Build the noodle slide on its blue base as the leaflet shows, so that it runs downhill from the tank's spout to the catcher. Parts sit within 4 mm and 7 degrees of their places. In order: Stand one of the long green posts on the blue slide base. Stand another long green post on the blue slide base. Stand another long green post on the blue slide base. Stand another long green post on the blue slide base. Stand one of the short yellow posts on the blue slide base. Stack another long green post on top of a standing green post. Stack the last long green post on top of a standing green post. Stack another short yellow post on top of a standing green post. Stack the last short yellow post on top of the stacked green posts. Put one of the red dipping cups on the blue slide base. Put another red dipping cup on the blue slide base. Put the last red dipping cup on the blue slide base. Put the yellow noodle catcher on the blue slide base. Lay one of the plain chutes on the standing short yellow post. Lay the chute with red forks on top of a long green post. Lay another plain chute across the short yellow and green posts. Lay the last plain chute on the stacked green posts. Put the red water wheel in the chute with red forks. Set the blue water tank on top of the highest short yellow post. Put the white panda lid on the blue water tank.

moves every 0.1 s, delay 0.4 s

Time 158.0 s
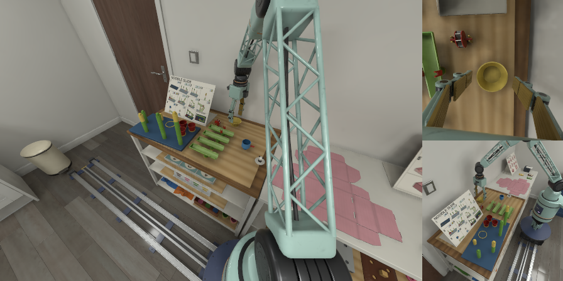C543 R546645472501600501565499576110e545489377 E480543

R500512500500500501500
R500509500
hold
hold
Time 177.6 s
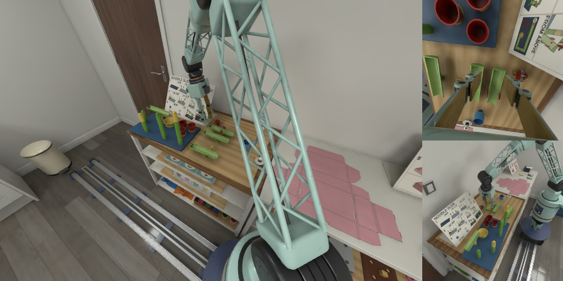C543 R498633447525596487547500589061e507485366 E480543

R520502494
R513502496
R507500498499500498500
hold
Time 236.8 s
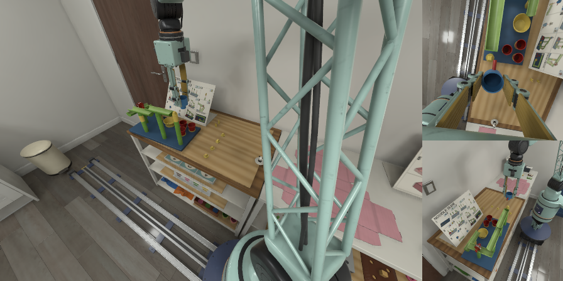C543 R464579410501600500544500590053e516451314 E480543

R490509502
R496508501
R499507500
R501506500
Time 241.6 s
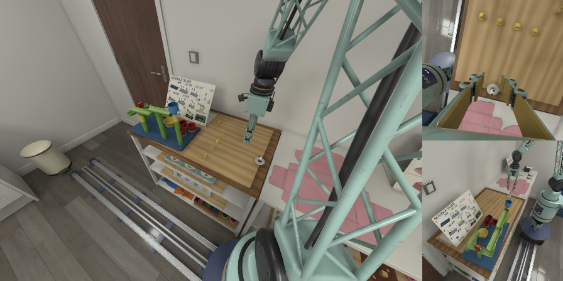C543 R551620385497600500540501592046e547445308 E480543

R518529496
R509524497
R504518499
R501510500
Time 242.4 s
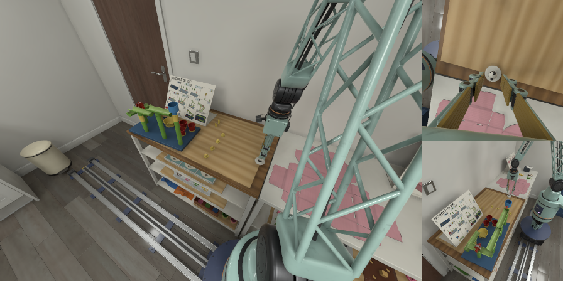C543 R571641379499600500539501592046e560452325 E480543

R499507500
R499515501
R499521501
R500521500
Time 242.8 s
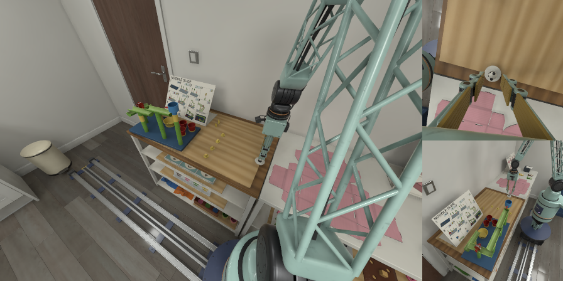C543 R571642379500600500539501592046e560453326 E480543

R500518500501500499500
R500512500
R500505500
hold
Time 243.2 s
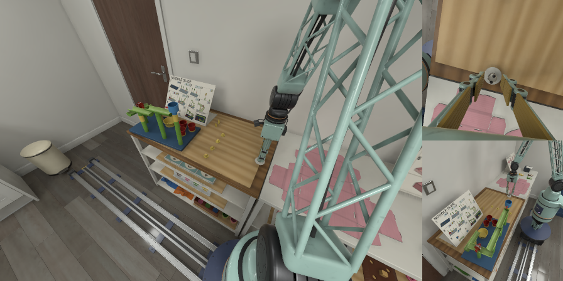C543 R571647379500600499539501592046e561456331 E480543

hold
R500500500500500500474
hold
hold
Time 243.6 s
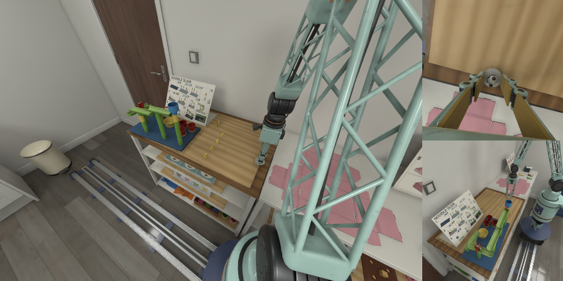C543 R571653380501600500539500592046e562459337 E480543

hold
hold
hold
R500499500
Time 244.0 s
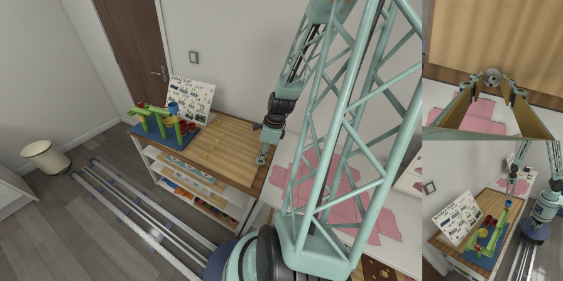C543 R571653380501600500539500592040e562459337 E480543

R499494500
R499488500500502501500
R498482500500506501500
R498478501500510500500
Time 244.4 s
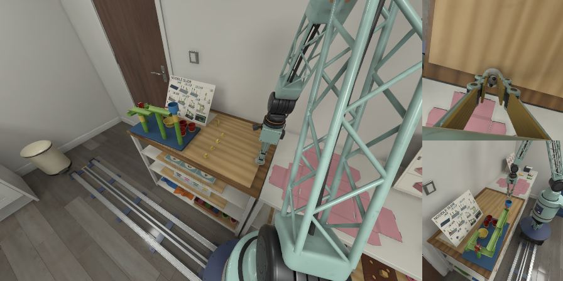C543 R571653380501600500539500592023e562459337 E480543

R494473502500514500500
R490470502500517500500
R485469504499519500500
R481470505499519501500
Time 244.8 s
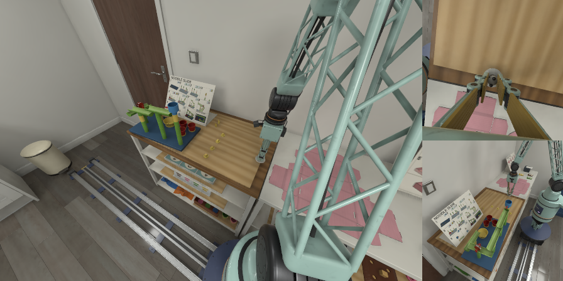C543 R570647379500600500544500590023e561456332 E480543

R478473506499519501500
R476475506500519501500
R474477508500520501500
R473478508500520501500
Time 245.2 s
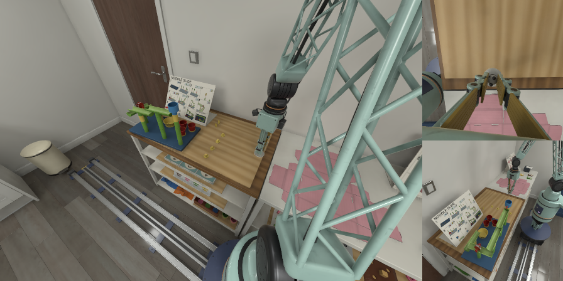C543 R566634381501600500566499576023e556450320 E480543

R471480508500519502500
R470481508500519502500
R470482509500520502500
R469483509500520502500
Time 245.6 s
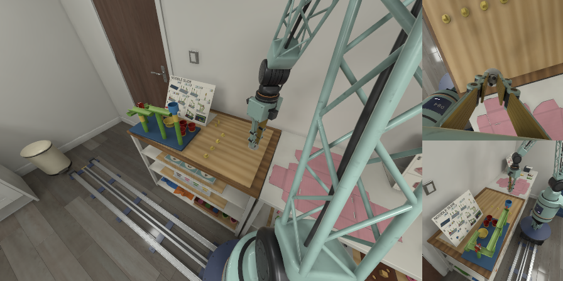C543 R556624384502600500584499553024e550447311 E480543

R469483509500519502500
R469484509500519502500
R469484508500519502500
R469484509500520502500
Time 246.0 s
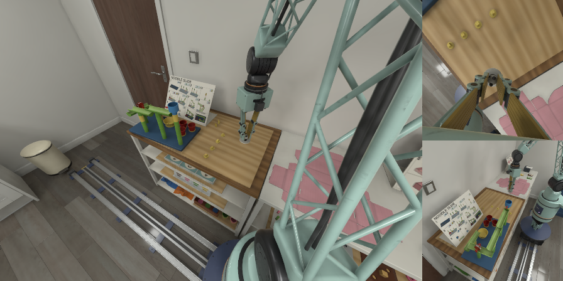C543 R543615387501600500596499527024e545445306 E480543

R469483509500520501500
R469483509500519501500
R469484508500519502500
R470484509500519502500
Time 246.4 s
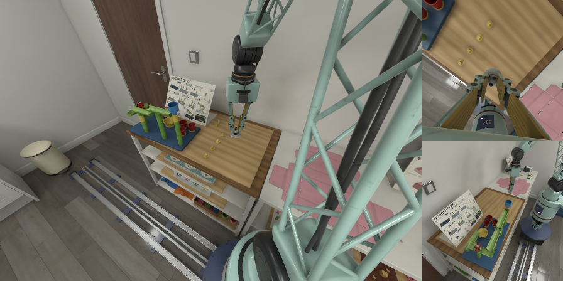C543 R532609390501600500600499502024e540444304 E480543

R469484509500519502500
R469484509500520501500
R469484509500520501500
R470483509500519502500
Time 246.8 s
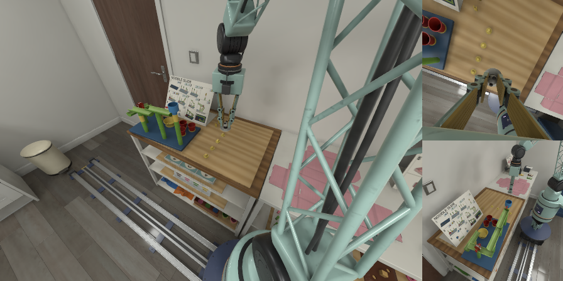C543 R519602394502600500596499473024e536444303 E480543

R469483508500519502500
R470483508500519502500
R469484509500520501500
R470484509500520501500
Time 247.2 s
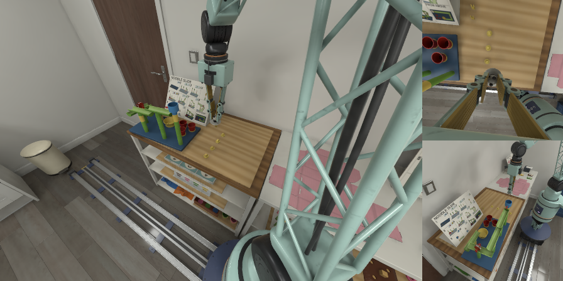C543 R504594398501600500582499443024e532445303 E480543

R469484508500519501500
R469483508500519501500
R469483509500519501500
R470484509500519501500
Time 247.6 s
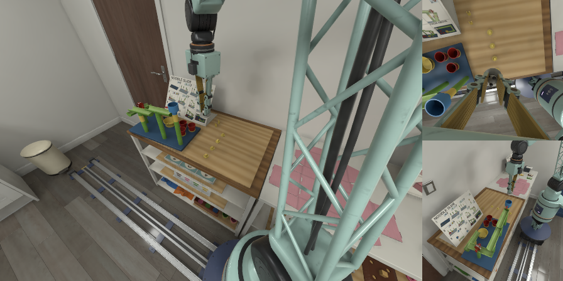C543 R491586401501600500562499422024e528445304 E480543

R470484509500520502500
R470484509501520502500
R470483508501519501500
R469484508500519501500
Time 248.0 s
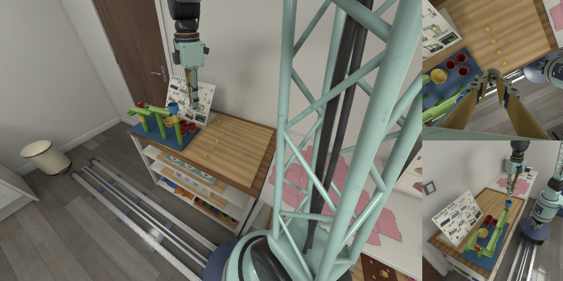C543 R478579405501600500538499407024e524447307 E480543

R470489508500518501500
R473495508500516501500
R480502506500513501500
R487508504500510501500
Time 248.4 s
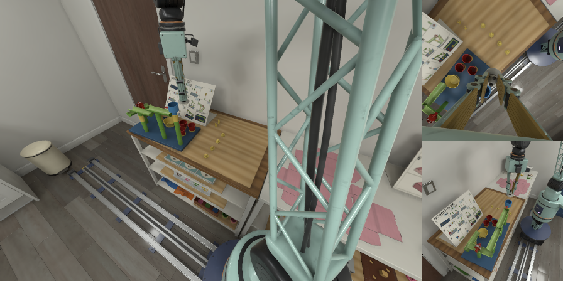C543 R465572409501600500509500400024e519448310 E480543

R493510502500507501500
R497507501501505501500
R499504500
R500501500
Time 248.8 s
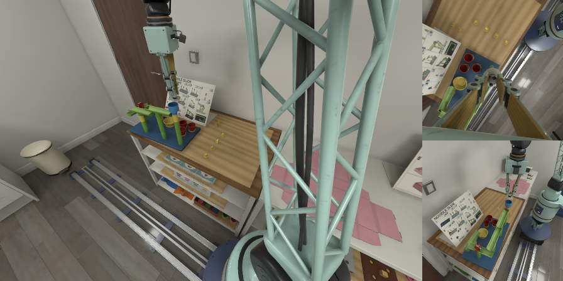C543 R456570411501600500489500401024e513451314 E480543

hold
hold
R496503501
R492505502
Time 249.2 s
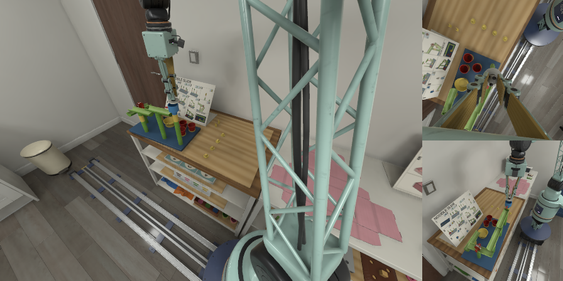C543 R454573412500600500481500402024e512452316 E480543

R493506502
R498506501
R500507500
R500508500
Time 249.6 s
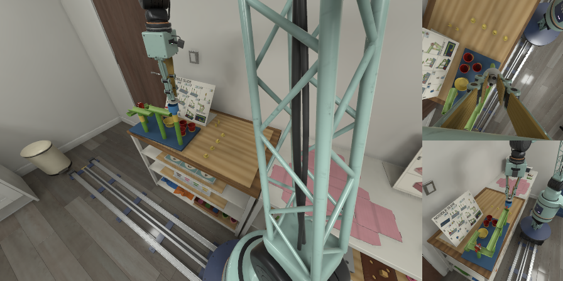C543 R453574412500600500481500402024e511452316 E480543

R500508500
R501507500
R501504500
R500502500
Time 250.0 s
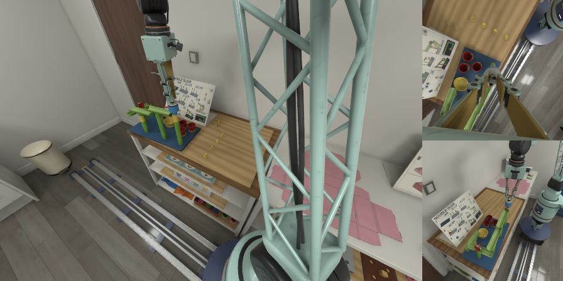C543 R451576412500600500481500402024e510453317 E480543

hold
hold
hold
R500502500500500500520
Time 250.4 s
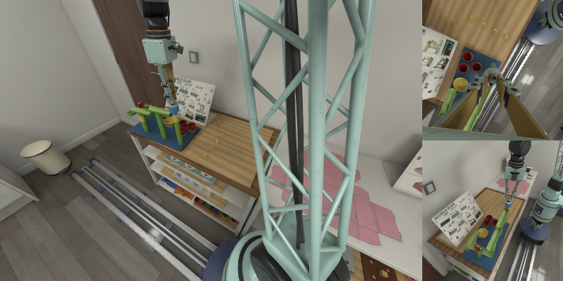C543 R452578412500600500481500402024e510453318 E480543

hold
R500502500
hold
hold
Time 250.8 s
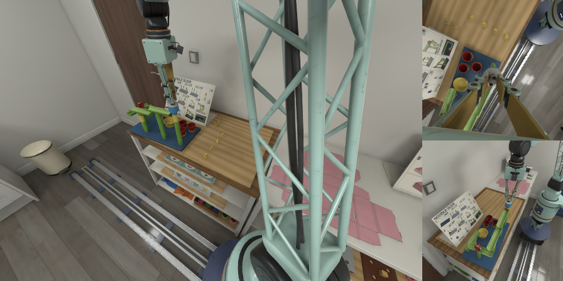C543 R452578412500600500481500402024e510453318 E480543

hold
R500497500
R500492500
R500484500
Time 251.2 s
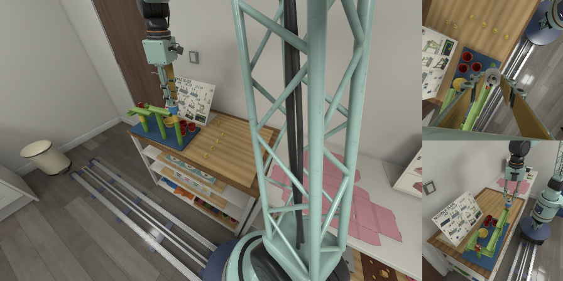C543 R452579412500600500481500402044e510453318 E480543

R500477499
R502470496
R506464490
R512465481
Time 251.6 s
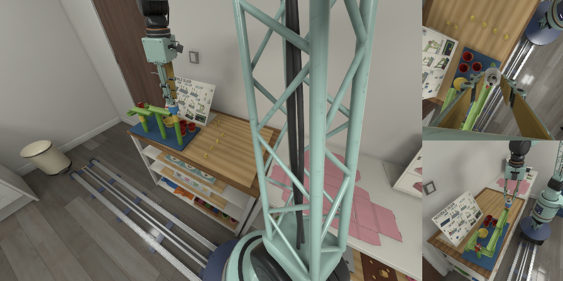C543 R452577412500600500481500402044e510453317 E480543

R517472472
R518481469
R517487471
R514492476
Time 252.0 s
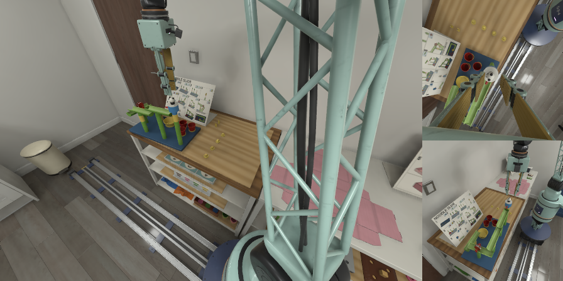C543 R453563410500600501481501402044e513451313 E480543

R512494481
R508496488
R503498495
hold
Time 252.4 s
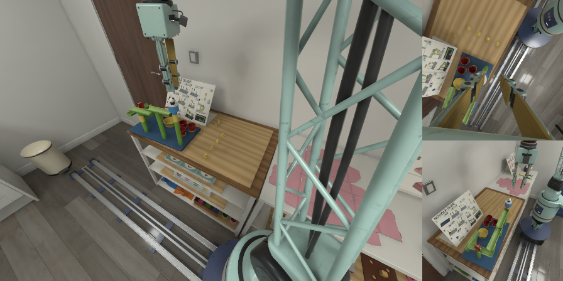C543 R460556399499600502481501402044e521445299 E480543

hold
hold
hold
hold
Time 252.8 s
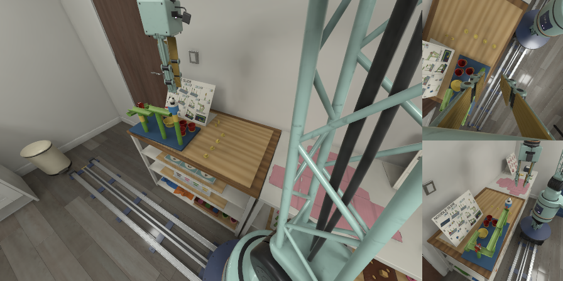C543 R463554393499600501481501402044e524443294 E480543

hold
hold
hold
hold
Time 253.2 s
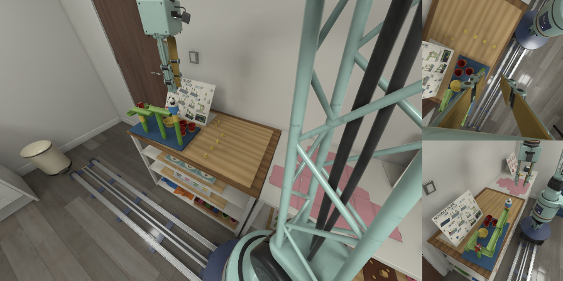C543 R463554393500600500481500402044e524443295 E480543

hold
hold
hold
hold
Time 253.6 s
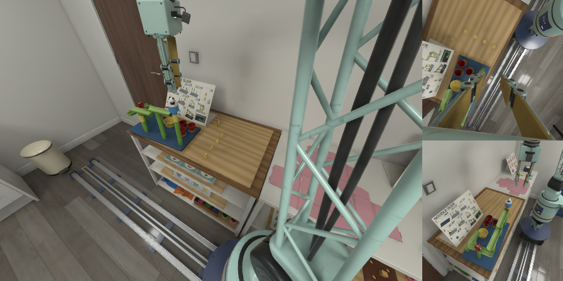C543 R463554393500600500481500402044e524443295 E480543

hold
hold
hold
hold
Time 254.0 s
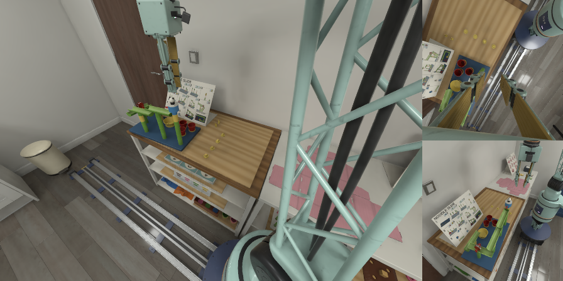C543 R463554393500600500481500402044e524443295 E480543

hold
hold
hold
hold
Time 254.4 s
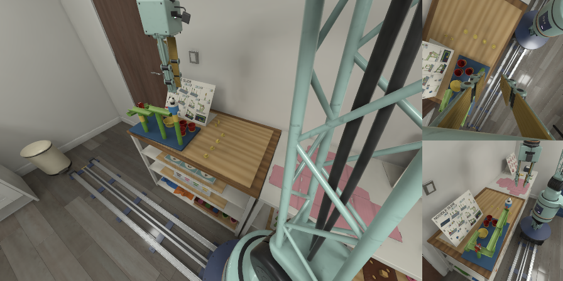C543 R463554393500600500481500402044e524443295 E480543

done
